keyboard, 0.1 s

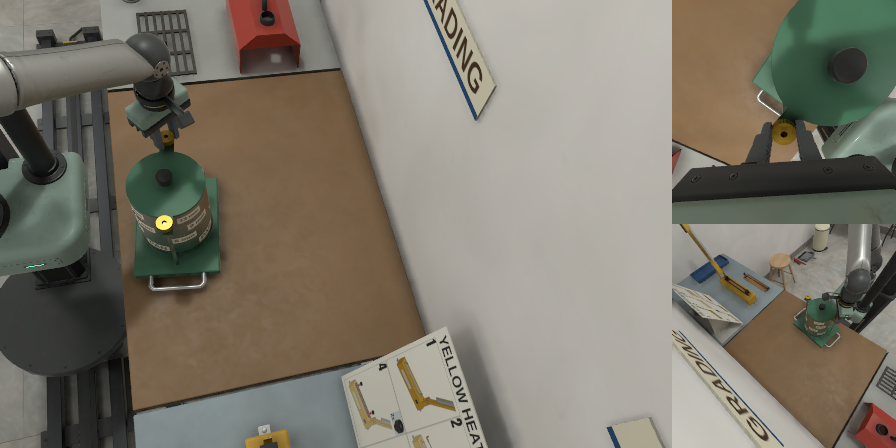R -221 936 658, 0 100 0, -64 0 -77, 29. Base. Camera 1149, 12 88 46, 99 -13 0

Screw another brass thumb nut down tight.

> e12 x28
